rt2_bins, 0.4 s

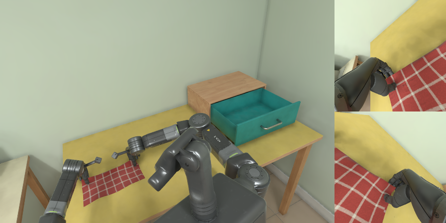R 635 -50 19, 1 0 -100, 98 -18 1, 23, tips 15 28 124, 21 66 125, 4 65 125, -13 66 122, -28 68 109. L 691 189 20, 1 0 -100, -98 18 -1, 22, tips 15 -28 124, 21 -65 125, 4 -65 125, -13 -66 122, -27 -68 110. Base. Camera -172 232 857, 70 -46 -54, -60 -80 -9

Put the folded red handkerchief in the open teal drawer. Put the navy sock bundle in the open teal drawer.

0 128 128 149 128 128 128 147 128 119 128 128 137 128 128 138 128 128 136 128 128 137 128 128 128 143 128 128 128 146 128 136 128 128 119 128 128 119 128 128 120 128 128 119 128 128 128 128
